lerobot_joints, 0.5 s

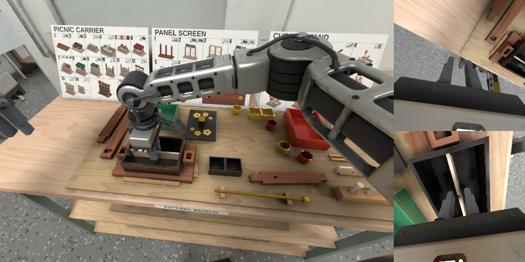R joints 90 2 -103 80 -87 78 3, 428 56 61, 0 0 -100, -96 27 0, 22. L joints 103 64 -93 99 -83 97 -144, 439 330 193, -1 0 -100, 0 -100 0, 24. Torso joints 379. Base. Head -10 46. Camera 119 -14 453, 68 -12 -72, -17 -98 0
{"right_j1.pos": 90.5, "right_j2.pos": 2.3, "right_j3.pos": -102.7, "right_j4.pos": 80.2, "right_j5.pos": -87.4, "right_j6.pos": 77.6, "right_j7.pos": 3.4, "right_grip.pos": 20, "left_j1.pos": 102.7, "left_j2.pos": 63.7, "left_j3.pos": -93.4, "left_j4.pos": 98.8, "left_j5.pos": -82.7, "left_j6.pos": 97.3, "left_j7.pos": -144.5, "left_grip.pos": 22, "t1.pos": 378.8, "forward.pos": 0.0, "left.pos": 0.0, "turn_left.pos": 0.0, "pan.pos": -10.0, "tilt.pos": 46.0}

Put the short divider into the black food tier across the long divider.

{"right_j1.pos": 94.0, "right_j2.pos": 5.4, "right_j3.pos": -100.3, "right_j4.pos": 84.3, "right_j5.pos": -85.0, "right_j6.pos": 80.5, "right_j7.pos": 3.9, "right_grip.pos": 20, "left_j1.pos": 102.8, "left_j2.pos": 63.7, "left_j3.pos": -93.4, "left_j4.pos": 98.9, "left_j5.pos": -82.7, "left_j6.pos": 97.3, "left_j7.pos": -144.4, "left_grip.pos": 22, "t1.pos": 378.9, "forward.pos": 0.0, "left.pos": 0.0, "turn_left.pos": 0.0, "pan.pos": -10.1, "tilt.pos": 46.0}
